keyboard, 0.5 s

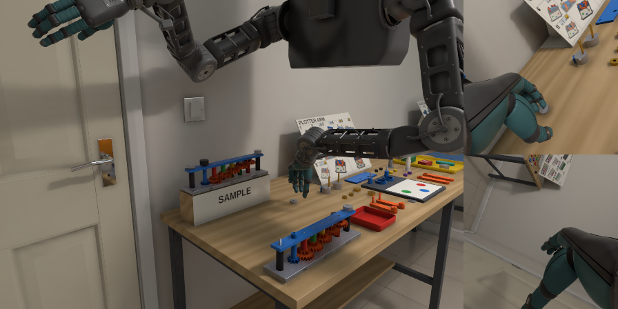R -322 -84 663, -87 44 22, -16 15 -97, 96, tips 15 -12 123, 21 106 124, 4 106 125, -13 107 122. L 234 386 1055, 0 100 0, 18 0 -98, 36, tips 15 -21 125, 24 -73 126, 6 -73 125, -10 -40 66. Base. Camera 451, 0 23 97, 100 2 0

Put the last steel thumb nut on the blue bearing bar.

L> a18 f26 w40 q8
